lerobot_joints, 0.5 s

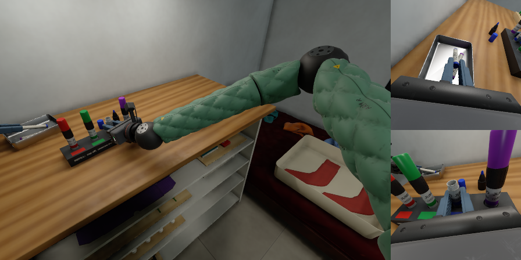R joints 100 13 -113 112 -12 -40 -66, 700 311 57, 53 83 -17, 84 -54 0, 20. L joints 122 101 -124 108 128 -36 129, 682 633 59, 73 -53 -42, -58 -81 0, 12. Torso joints 446. Base. Camera 146 5 441, 81 -1 -59, -1 -100 1
{"right_j1.pos": 99.6, "right_j2.pos": 12.7, "right_j3.pos": -113.1, "right_j4.pos": 111.5, "right_j5.pos": -11.9, "right_j6.pos": -39.7, "right_j7.pos": -65.8, "right_grip.pos": 19, "left_j1.pos": 122.2, "left_j2.pos": 100.5, "left_j3.pos": -123.9, "left_j4.pos": 107.8, "left_j5.pos": 128.3, "left_j6.pos": -35.5, "left_j7.pos": 129.1, "left_grip.pos": 11, "t1.pos": 446.3, "forward.pos": 0.0, "left.pos": 0.0, "turn_left.pos": 0.0}

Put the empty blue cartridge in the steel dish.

{"right_j1.pos": 99.6, "right_j2.pos": 12.7, "right_j3.pos": -113.1, "right_j4.pos": 111.5, "right_j5.pos": -11.9, "right_j6.pos": -39.7, "right_j7.pos": -65.8, "right_grip.pos": 0, "left_j1.pos": 121.8, "left_j2.pos": 100.4, "left_j3.pos": -124.7, "left_j4.pos": 107.6, "left_j5.pos": 129.1, "left_j6.pos": -34.7, "left_j7.pos": 127.9, "left_grip.pos": 29, "t1.pos": 446.3, "forward.pos": 0.0, "left.pos": 0.0, "turn_left.pos": 0.0}
